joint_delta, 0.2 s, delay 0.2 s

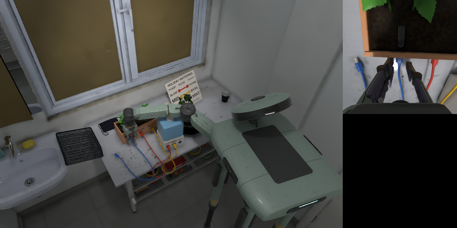R joints -19 98 -97 61 -85 85 -117, 672 506 71, 9 3 -100, 30 -96 0, 29. Torso joints 600. Base. Camera -490 600 1404, 68 -22 -70, -31 -95 0

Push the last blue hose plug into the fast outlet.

R539522514600488481450503
